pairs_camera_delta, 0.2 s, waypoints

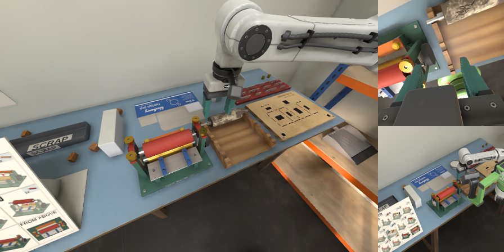R 92 -51 418, 0 64 77, 98 -16 14, 66. Base. Head -25 50. Camera 471, 0 -64 -76

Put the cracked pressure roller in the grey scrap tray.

position x=+19 y=-16 z=+22 rotation rx=+0.0 ry=-16.4 rz=-19.5 | base forward=+0 left=+0 turn_left=+0.0
